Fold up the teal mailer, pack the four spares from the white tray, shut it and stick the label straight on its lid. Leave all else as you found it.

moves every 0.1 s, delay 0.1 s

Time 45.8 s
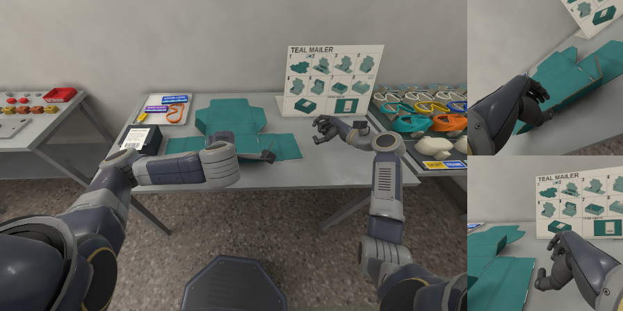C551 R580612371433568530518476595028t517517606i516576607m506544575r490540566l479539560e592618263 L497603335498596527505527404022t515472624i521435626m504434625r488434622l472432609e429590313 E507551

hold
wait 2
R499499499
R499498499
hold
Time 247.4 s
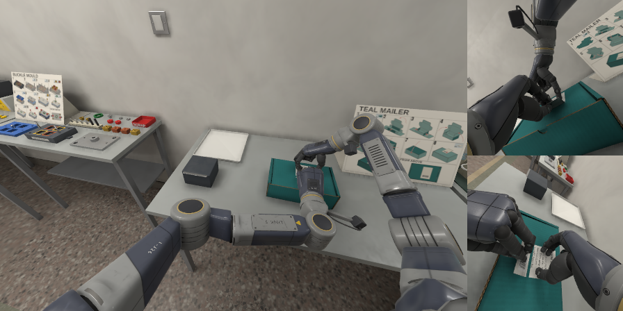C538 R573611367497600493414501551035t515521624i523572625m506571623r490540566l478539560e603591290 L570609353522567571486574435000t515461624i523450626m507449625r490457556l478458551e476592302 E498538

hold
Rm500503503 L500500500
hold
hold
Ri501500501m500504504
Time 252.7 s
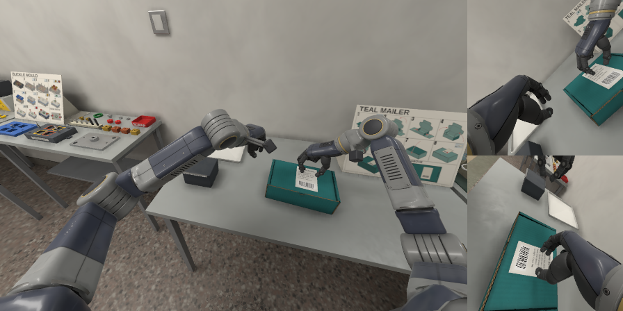C538 R571606356500600501418500557036t515521624i524572626m506572625r490540566l478539560e608598279 L521585362517595526448531420014t515468624i524439626m507439625r490460566l479461560e430578309 E498538

R493509482
R496510492
R498510497
R499509499
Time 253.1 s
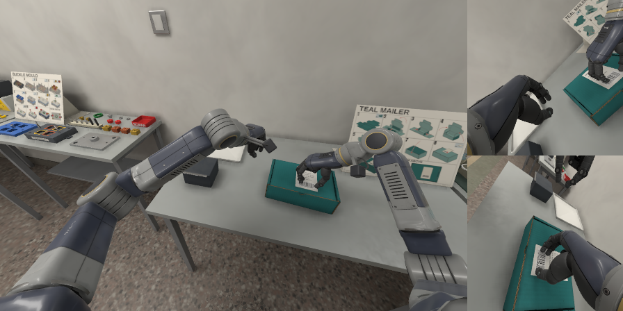C538 R569611349500600501418500557036t515521624i524572626m506572625r490540566l478539560e607603275 L521585362517595526448531420014t515468624i524439626m507439625r490460566l479461560e430578309 E498538

hold
R500501499
R500495499
R500488499
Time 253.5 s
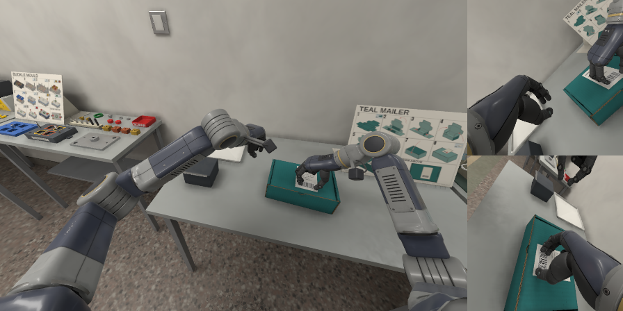C538 R569612349500600501418499557036t515521624i524572626m506572625r490540566l478539560e607603275 L521585362517595526449531420014t515468624i524439626m507439625r490460566l479461560e430578309 E498538

R499482499
R501477498
R506469496500502500500
R514466493501505502500e510483500
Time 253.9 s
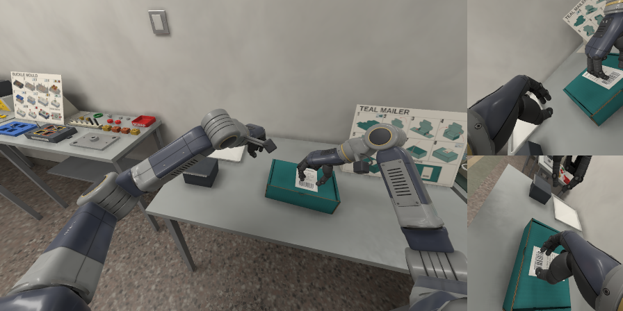C538 R570603349500600500418500557036t515521624i524572626m506572625r490540566l478539560e609597278 L521585362517595526449531420014t515468624i524439626m507439625r490460566l479461560e430578309 E498538

R526473487503509503500e513491487
R535481482504511503500
R537485481504512503500
R537487481503513504500
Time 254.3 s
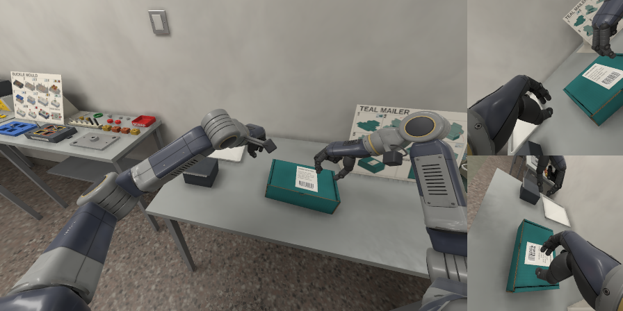C538 R582592343496600505427493568036t515521624i524572626m506572625r490540566l478539560e614596269 L521585362517595526448531420014t515468624i524439626m507439625r490460566l479461560e430578309 E498538

R538487481503513504500
R538487481504512503500
R538487481504512503500e507500477
R532489484503511503500
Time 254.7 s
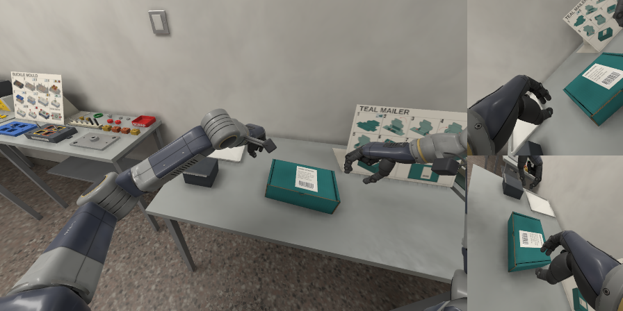C538 R597587336492599511440486579036t515521624i524572626m506572625r490540566l478539560e616598262 L521585362517595526448531420014t515468624i524439626m507439625r490460566l479461560e430578309 E498538

R516494491
hold
hold
hold
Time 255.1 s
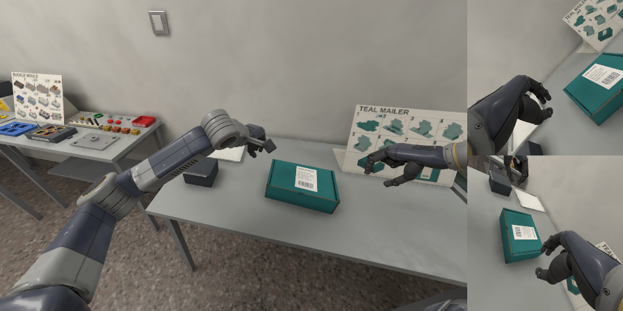C538 R606585332491598515449482584036t515521624i524572626m506572625r490540566l478539560e618598257 L521585362517595526448531420014t515468624i524439626m507439625r490460566l479461560e430579309 E498538

hold
hold
hold
hold
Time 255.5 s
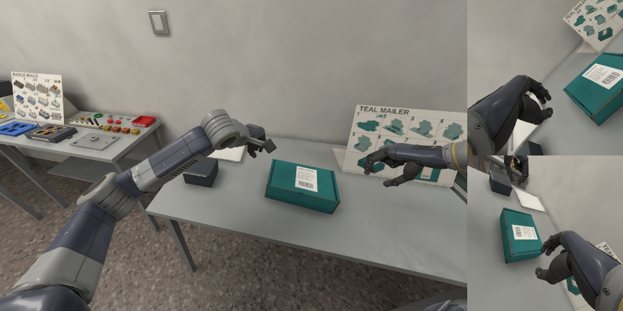C538 R606585332491598515449483584036t515521624i524572626m506572625r490540566l478539560e618598257 L521585362517595526449531420014t515468624i524439626m507439625r490460566l479461560e430579309 E498538

hold
hold
hold
hold
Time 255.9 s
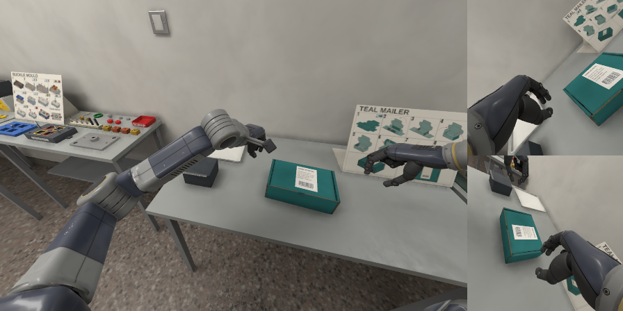C538 R606585332491598515449483584036t515521624i524572626m506572625r490540566l478539560e618598257 L521585362517595526448531420014t515468624i524439626m507439625r490460566l479461560e430579309 E498538

done
